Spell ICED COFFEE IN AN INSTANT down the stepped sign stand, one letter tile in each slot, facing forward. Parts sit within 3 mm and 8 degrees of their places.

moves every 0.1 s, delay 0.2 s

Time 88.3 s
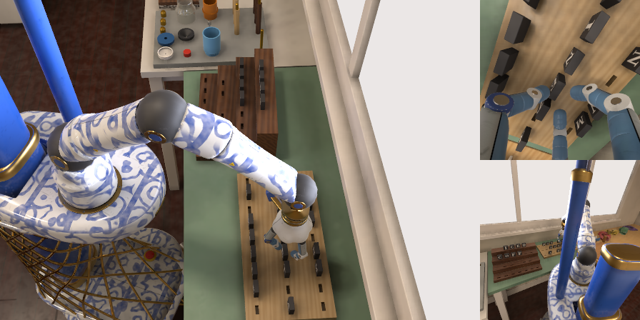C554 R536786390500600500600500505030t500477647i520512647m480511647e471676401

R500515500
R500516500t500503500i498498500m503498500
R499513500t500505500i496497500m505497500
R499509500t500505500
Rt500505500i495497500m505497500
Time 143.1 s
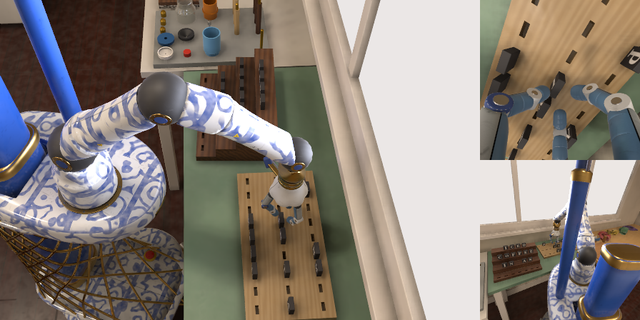C554 R535785413500600500600500505030t500477646i520512647m480511647e471673409

hold
R500505500
R500510500
R500515500
R499515500t500502500i497498500m503499500
R499513500t500505500i495497500m504498500
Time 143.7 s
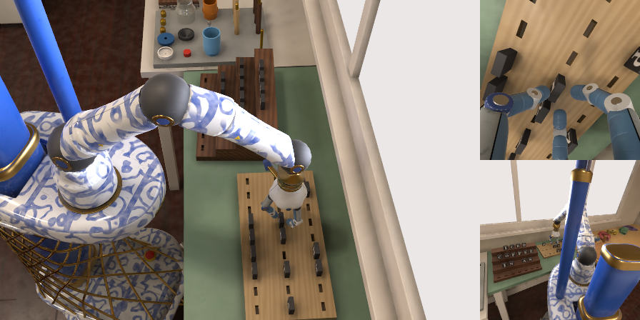C554 R535788413500600500600500505030t500477646i520512647m480511647e472675409

R500509500m505497500
Rt500505500i495497500m505497500
Rt500505500i495497500m505497500
Rt500505500i495497500m505497500
R500500500t500499500i495497500m500499500
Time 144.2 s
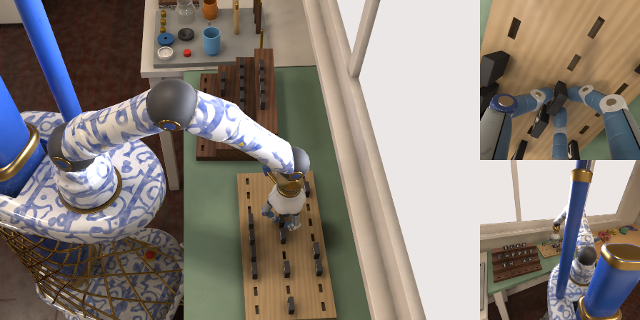C554 R535794413500600500600500505020t500482646i516509647m485509647e475677409

Rt500503498i496497498m503497498
Rt500508496i492494495m508494495
R500499500t500514494i489492492m514491492
R500493500t500515493i489491492m513491492
R499485501i492491494m508491494
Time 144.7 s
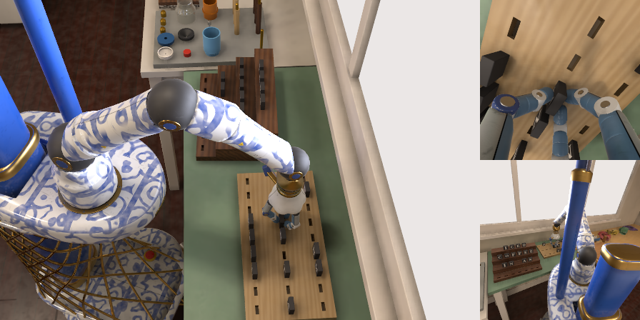C554 R535794413500600500600500505013t500483647i510507646m488507646e475677409

R498474503t500513494i494491495m505491495
R496465507
R491464516i495491495m504491496
R486468524
R480474535500500501500t500514493i495490495m503490496
